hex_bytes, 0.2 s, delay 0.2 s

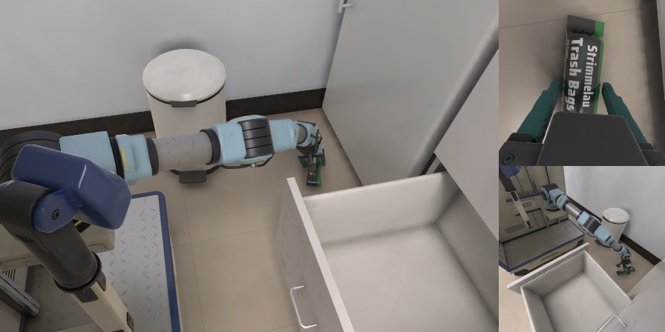R 266 1033 864, 29 92 28, 96 -28 -9, 58. Camera 1064, 3 77 63, 100 -3 0

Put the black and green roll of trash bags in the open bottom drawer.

8037FE7F97EA7F57F5818
